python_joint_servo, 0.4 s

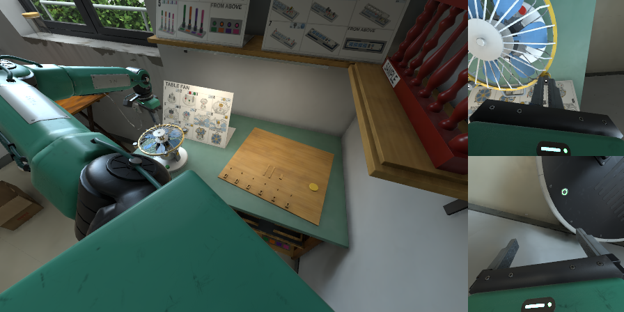R joints -52 11 -5 79 8 -26 44, -81 -305 435, 0 1 -100, 64 77 1, 110. L joints 56 107 -78 83 -77 69 166, 299 811 969, 1 1 -100, -20 98 1, 9. Torso joints 681. Base. Head 46 49. Camera 104 59 1470, 46 47 -75, 72 -70 0
right.servo_j([-0.908, 0.186, -0.086, 1.379, 0.133, -0.459, 0.770])
right.gripper.move(0.110)
left.servo_j([0.969, 1.868, -1.369, 1.442, -1.349, 1.211, 2.893])
left.gripper.move(0.009)
torso.move(0.681)
base.move(0.000, 0.000, 0.000)
head.move(0.800, 0.848)

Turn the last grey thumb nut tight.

right.servo_j([-0.906, 0.184, -0.085, 1.376, 0.131, -0.458, 0.770])
left.servo_j([1.015, 1.858, -1.411, 1.431, -1.353, 1.213, 2.287])
torso.move(0.682)
head.move(0.799, 0.849)
